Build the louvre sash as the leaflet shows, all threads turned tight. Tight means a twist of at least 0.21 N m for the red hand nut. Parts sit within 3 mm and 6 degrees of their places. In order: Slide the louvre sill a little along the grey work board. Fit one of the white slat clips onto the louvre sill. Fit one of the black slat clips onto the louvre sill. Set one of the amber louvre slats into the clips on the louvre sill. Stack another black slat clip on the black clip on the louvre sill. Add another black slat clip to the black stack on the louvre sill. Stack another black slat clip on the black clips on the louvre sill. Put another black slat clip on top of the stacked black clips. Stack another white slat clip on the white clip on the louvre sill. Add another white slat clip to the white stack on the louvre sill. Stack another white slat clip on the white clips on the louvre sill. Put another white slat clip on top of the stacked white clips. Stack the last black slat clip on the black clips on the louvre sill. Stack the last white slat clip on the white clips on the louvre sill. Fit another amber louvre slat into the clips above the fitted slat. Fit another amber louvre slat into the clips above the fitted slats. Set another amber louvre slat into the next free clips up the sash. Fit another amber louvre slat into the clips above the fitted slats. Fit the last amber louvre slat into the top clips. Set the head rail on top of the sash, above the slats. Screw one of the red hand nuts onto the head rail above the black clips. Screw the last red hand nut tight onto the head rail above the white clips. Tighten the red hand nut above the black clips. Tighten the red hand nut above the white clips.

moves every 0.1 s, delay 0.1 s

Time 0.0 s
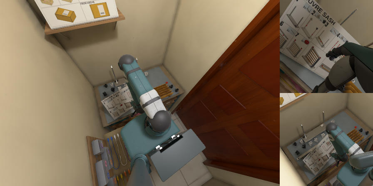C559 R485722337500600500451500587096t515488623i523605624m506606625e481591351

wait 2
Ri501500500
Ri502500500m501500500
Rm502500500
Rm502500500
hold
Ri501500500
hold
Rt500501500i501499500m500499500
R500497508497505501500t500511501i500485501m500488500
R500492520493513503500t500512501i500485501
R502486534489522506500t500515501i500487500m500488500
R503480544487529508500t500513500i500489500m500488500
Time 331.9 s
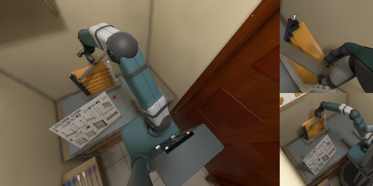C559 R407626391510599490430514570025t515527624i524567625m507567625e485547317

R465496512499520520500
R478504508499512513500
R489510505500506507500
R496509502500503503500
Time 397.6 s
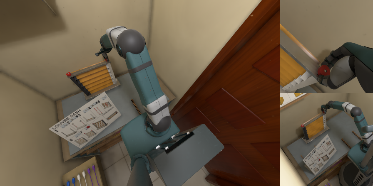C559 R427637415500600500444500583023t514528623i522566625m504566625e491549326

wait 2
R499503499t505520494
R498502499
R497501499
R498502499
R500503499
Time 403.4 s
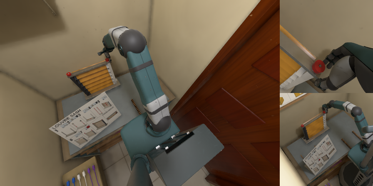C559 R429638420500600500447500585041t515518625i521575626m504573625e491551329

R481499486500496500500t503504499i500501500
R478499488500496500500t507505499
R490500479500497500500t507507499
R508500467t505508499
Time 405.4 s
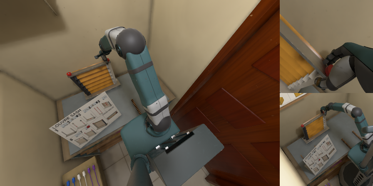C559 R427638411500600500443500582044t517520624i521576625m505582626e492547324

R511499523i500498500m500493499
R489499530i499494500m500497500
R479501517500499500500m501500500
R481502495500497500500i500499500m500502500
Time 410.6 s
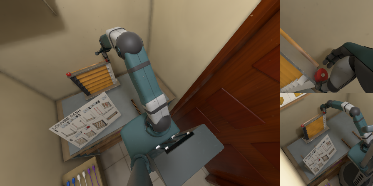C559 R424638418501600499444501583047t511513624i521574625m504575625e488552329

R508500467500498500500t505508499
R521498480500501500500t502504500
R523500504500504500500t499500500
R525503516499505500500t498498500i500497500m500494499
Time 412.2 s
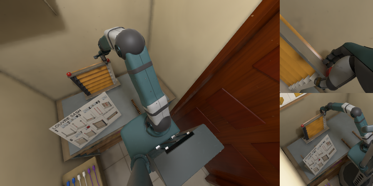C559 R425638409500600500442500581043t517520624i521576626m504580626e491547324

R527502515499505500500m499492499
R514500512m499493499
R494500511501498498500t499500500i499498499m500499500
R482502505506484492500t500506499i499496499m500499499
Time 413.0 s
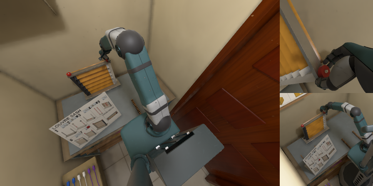C559 R427639415514597519422499562041t515520624i521576625m504575625e490549325

R498502497505491495500i501488500m500489500
Rt500506500m500497500
R500501499498503501500t501504499i501497499m500503500
R500501501490514507500t501506498i501497498
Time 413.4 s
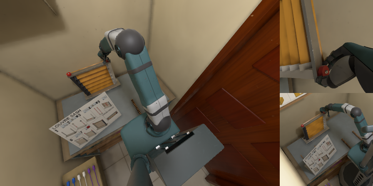C559 R427639415518592534411501546027t515525625i520570626m504565625e491548324

R501501503482526513500m500501499
R502500504480533517500t502510498i500492498m500496499
R503499504481536519500t503511498m500495499
R503500503484536521500t503511498i500493499
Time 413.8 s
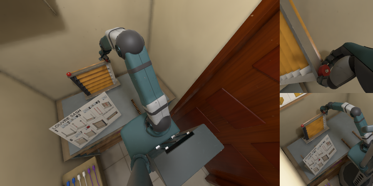C559 R427639415510599511429500570026t514527624i521568625m504567624e490549326

R504501503487536523500t504512497
R506501501491536526500t504513497i500493499m500497500
R507503500493533526500t505514496
R506504500495521517500m500495499
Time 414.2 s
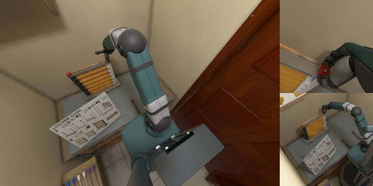C559 R428639416479598495472499596025t513527624i521566625m504567624e493548326

R504504500497509507500
Rt506515496i499493498m499492498
Rt507517496
R502504500498501499500t505513497i499494498m499494499
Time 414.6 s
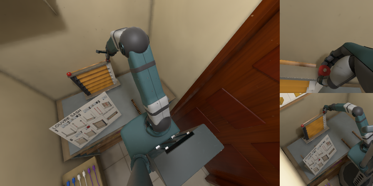C559 R428639416463593498489498599026t513527624i521566625m505569625e494547324

R501503500498496495500t501504499i500498500m500498500
R499503500500490490500t499499500i501501500m500501500
R496502500504478481500t499497500i501503500m500504500
R494501499507466474500t499495500i500505500m500506501
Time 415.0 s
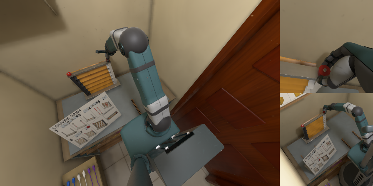C559 R428639416470595496482499598027t514526624i521567626m506568624e493547325

R494501498512460472500t500492500i500508500m499509501
R495500496517458475500t501494500i500506500m499503501
R497500495521459478500t502497500i500503500
R498500494523462480500t502509500i500492500m499494500
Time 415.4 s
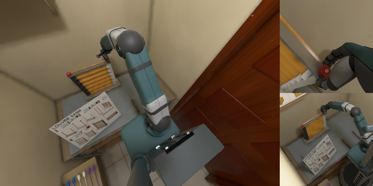C559 R427639415510599511429499570042t514519624i521575626m505576625e490549325

R498501495516475487500t501513500i500488500m499488500
R498502496i501487500m500488500
Rt501504498i500496498m500500499
Rt501504498
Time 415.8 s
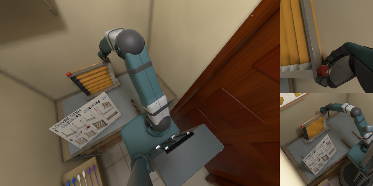C559 R427639415518593533411500546027t515525625i521569627m504566626e490548324

Rt501505498
hold
Rt501506499i501495500m500499500
hold
R499501499498502501500
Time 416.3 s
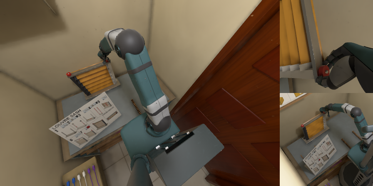C559 R427639415518593533411500546029t515525624i520570625m504570625e490548324

R500501500494508504500
R500501502489515507500
R501500502486520509500t501508499i500495499m500499500
R501500503486522510500t502510498i500494499m500498500
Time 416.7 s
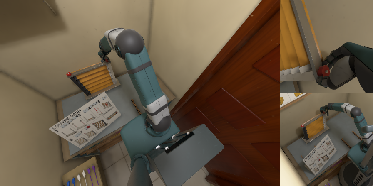C559 R427639415515596522419500558029t514525624i521569625m504569625e490549325

R502500503488522511500t503511498i500493499m500497500
R502500503490521511500t503512497i500492498
R501500502494514507500t504513497m500497499
Rt504514497i499491498m500497499
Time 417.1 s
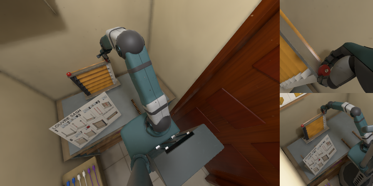C559 R427639415504600503439501579025t513527624i522567625m504567625e490550326

Rt504515496m500496499
Rt505516496i499490497
R500500501500502501500t505517495i499489497
R501500502497508505500
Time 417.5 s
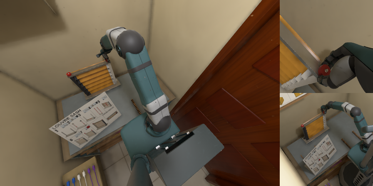C559 R427639415503600502441500581024t514528624i521566625m504566625e491550327

R502500502494516509500t505519495i499488497m500496499
R502500502493520512500t505520494i500488496
R503501501494520514500
R504501501495520514500t505522493i500486496m500495498
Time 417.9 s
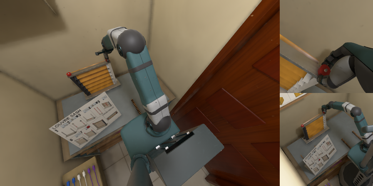C559 R427639416490599495459500591024t514528624i521566625m504566624e491550327

R504502501496518514500t506523492i499486496m500494498
R503502500497512509500
Rt507526491i499486495m500492498
hold
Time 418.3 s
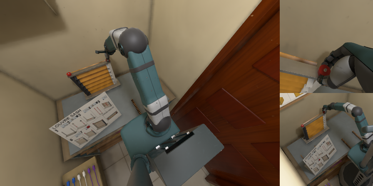C559 R428639416473596495478499598024t513528624i521566626m505568624e493548325

Rt508527490i499484494m499490497
R502502500499501500500
R502502500498504503500t508529489i499483494
R503503500498507505500t508530488
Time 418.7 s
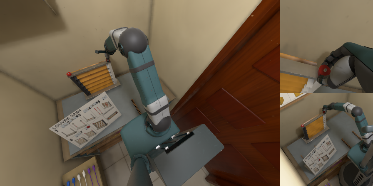C559 R428639416472596495479499598024t513528624i520566625m505568624e493548325

R504503500498508507500t509531488i500482494m499489497
R504503500498508507500t509532487i500482493
R504503500498506504500
Rt509533487i499481493m499487497
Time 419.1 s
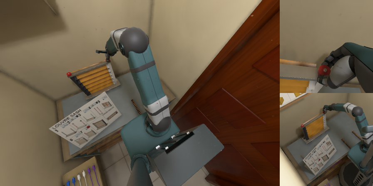C559 R428639416463593497489499599025t513528624i521565625m505569624e494547325

hold
hold
R501503500499496495500t505518495i500490497m499494498
R499502500500489489500t499500500i501500500m500500499
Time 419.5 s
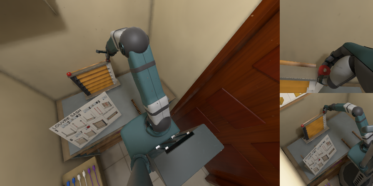C559 R428639416463593497489499599025t513527624i520565625m505568624e494547325

R497501500504477480500t499498500i501502500m500502500
R495501499508466474500t499496500i500504500m500505501
R494501497513459472500t499491499i500508499m500510501
R494500496516458474500t501491500i500508500m499505501
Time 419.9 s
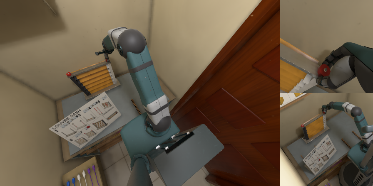C559 R427639415493600497453499588032t514524624i520569625m505571624e492549326

R496500495521459477500t501495500i501505500
R498501494523462481500t502508500i501494500m499495500
R499501495516475488500t501514500i501489500m500489500
R498502496506490495500t501513500i501489500m500489500
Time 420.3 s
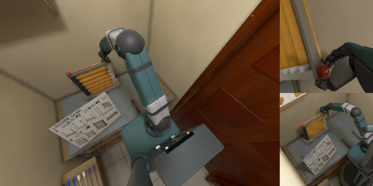C559 R427639415517594530413499550037t515521624i520573625m504573625e490548324

Rt500501500i501500500m500496501
Rt501505498i500497499m500504500
hold
Rm500503499
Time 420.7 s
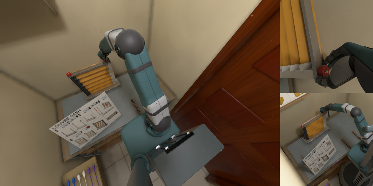C559 R427639415518593533412500547030t515525624i521570625m504569625e490548324

hold
hold
R500501500493508503500
R500500502488516507500
R500500503486521510500
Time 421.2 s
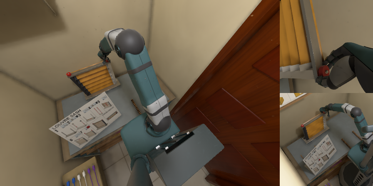C559 R427639415517594530413500550030t515526624i520570625m504570625e490548324

R501500503487522511500t502507499i500495499m500498500
R502500503488522511500t502508499i500495499
R502500503490521511500t502509498i500495499m500498500
R501500502494514507500t503510498i500495499m500498500
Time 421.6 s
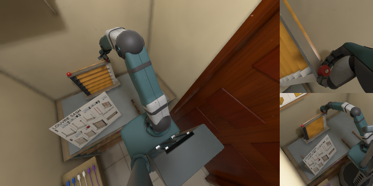C559 R427639415509599508431500573027t514527624i521568625m504569625e490550326

R500500501497506503500t503511498i500494499m500498500
Rt503512497i500493498m500497499
Rt504513497i500492498
R500500501500502501500t504515496i499491498m500497499
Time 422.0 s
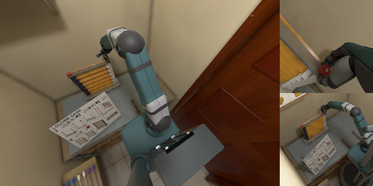C559 R427639415504600502440501580024t514528624i521567625m504567624e490550327

R500500502497508505500t504516496i499490498m500497499
R501500502495516509500
R502500502494520512500t505518495i500489497m500496499
R503500502494520513500t505519494
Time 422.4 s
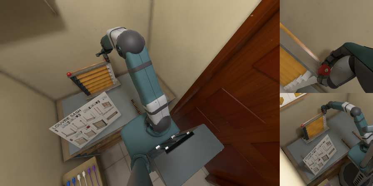C559 R427639415495600497452500588024t514528624i521567625m504566624e491549326

R503501501495520514500t505520494i499488496
R504502501495519514500
R503502501497512509500t506522493i499487496m500494499
hold
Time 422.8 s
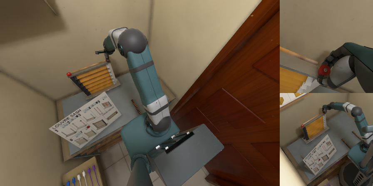C559 R428639416477597494474499596024t513528624i520566625m505568624e493548326

R502502501499502501500t507524492i500486496m499493499
Rt507525491i500486495m499492498
Rt507526491i500485495
Rt507527490
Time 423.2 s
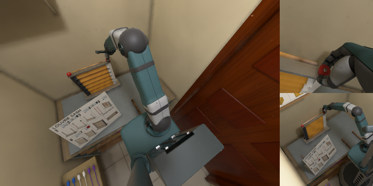C559 R428639416474596495477499597024t513528624i521566625m505568624e493548326

R502502500498504503500t508528490i499484495m499491498
R503502500498508506500t508529489i499484494
R504503500497510508500t508530489i499483494
R504503500497509507500t509531488i500482494m499490498
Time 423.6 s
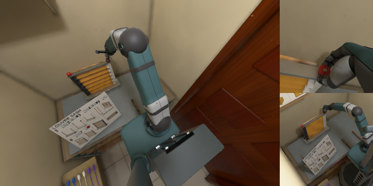C559 R428639416468595496483499599024t513528624i520566625m506568624e494547325

R503503500498506505500t509532487i500482493m499489497
R503503500t509533486i500481493
hold
hold
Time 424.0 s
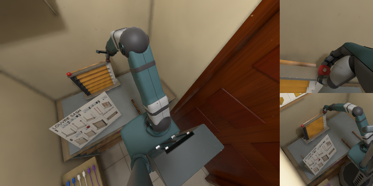C559 R428639416463593497489498599024t513528624i522565625m506569624e494547324

R501502501499496495500t505517495i499490497m499494499
R499502501500489489500t500499500i499500500m500499500
R496501500503477481500t500498500i500502500m500502500
R494501499508466474500t499496500i500504500m500505501
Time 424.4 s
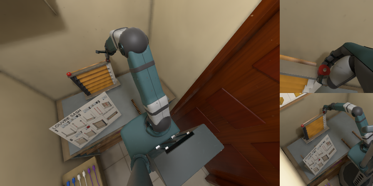C559 R428639416473596495478499598026t514526624i521567625m506568624e493547325

R493501497512460472500t499491500i500508500m500510501
R494500496516458474500t500491500i500507500m499506501
R497500495521458477500t501495500m498502500
R498501495523462481500t502509500i500493500m498494500
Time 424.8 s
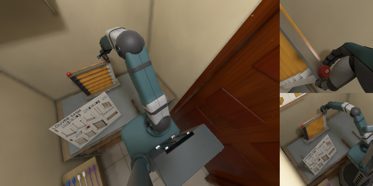C559 R427639415510599510429500570042t514518624i521574625m506576625e491550326

R498501495516476488500t501514500i500488500m499489500
R498502496507490495500t501513500i501487500m499489500
Rt500505500i501500500
Rt500500499m500495500
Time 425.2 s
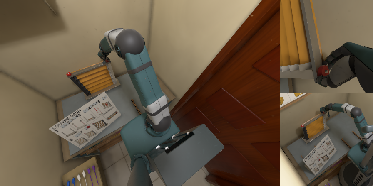C559 R427639415518592534411500546027t515525625i521569627m504565625e491548324

Rt501509498i500490498m500499500
Rt502521494i500480495m501496498
Rt503533488i499473491m501492496
Rt504536486i499473491m501491496
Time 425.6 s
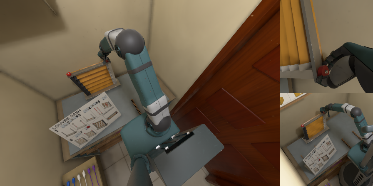C559 R427639415518592534411500546024t515526625i521567626m504564625e490548324

R499503498498502500500i500478492m500490496
R499502500493508503500
R500501502488515506500
R500502502486520509500t504533487i499479492m500492496
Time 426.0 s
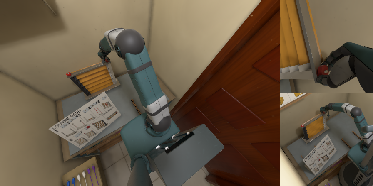C559 R427639415516595527415499553022t515527625i521564626m504562625e490548324

R500502502486521510500t504531488i498481493m500494497
R501502502487522511500t504528490i498483494
R501501502489521510500t505527491i499485495m501494498
R501501501493513507500t507527491m501495499
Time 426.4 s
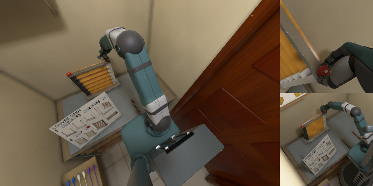C559 R427639415507600507434500575022t512527624i520564625m503562624e490550326

R501502500497506503500
hold
hold
R501501500496509505500
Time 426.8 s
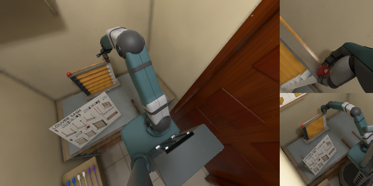C559 R427639416503600502440500580022t512527624i521565626m504563624e491550326

R502502501493517510500
R503502501492521513500
R503502500493521514500
R504503500494521515500t509527490i500483494m500492497
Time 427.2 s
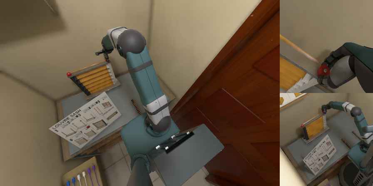C559 R428639416489599496459500591023t512527624i521565626m504565625e491549326

R504503500495520514500t510529490i500482494m500490497
R503503500496513509500t510530489i499481493m500488496
R502504500497506504500t511532488i498480493
Rt511532487
